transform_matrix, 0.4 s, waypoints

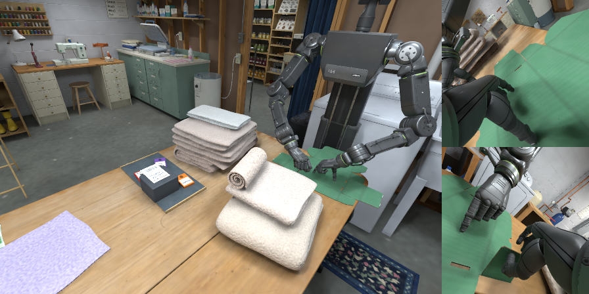R 475 42 48, 5 22 -98, 22 95 22, 14, tips 19 23 88, 14 63 91, 5 37 62, -8 34 55, -18 33 50. L 372 117 11, 0 -2 -100, -11 99 -2, 61, tips 13 12 103, 13 -86 104, 5 -37 63, -8 -33 56, -18 -32 50. Base. Camera 1343 328 654, -63 -59 -51, -70 71 3
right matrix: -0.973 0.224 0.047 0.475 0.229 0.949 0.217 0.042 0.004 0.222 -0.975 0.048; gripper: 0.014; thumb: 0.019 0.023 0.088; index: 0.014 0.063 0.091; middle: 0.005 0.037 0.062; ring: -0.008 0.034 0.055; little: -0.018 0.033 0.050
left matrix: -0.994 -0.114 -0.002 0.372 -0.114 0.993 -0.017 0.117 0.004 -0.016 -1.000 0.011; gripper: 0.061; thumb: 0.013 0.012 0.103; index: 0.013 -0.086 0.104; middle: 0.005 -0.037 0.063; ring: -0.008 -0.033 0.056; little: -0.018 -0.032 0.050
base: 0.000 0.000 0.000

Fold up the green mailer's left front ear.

right matrix: -0.973 0.227 0.050 0.474 0.232 0.947 0.220 0.073 0.002 0.225 -0.974 0.015; gripper: 0.022; thumb: 0.015 0.015 0.092; ring: -0.008 0.034 0.056
left matrix: -0.994 -0.109 -0.006 0.370 -0.108 0.994 -0.006 0.118 0.007 -0.005 -1.000 -0.001; gripper: 0.046; thumb: 0.009 -0.001 0.106; index: 0.014 -0.075 0.107; middle: 0.005 -0.036 0.063; little: -0.018 -0.032 0.051
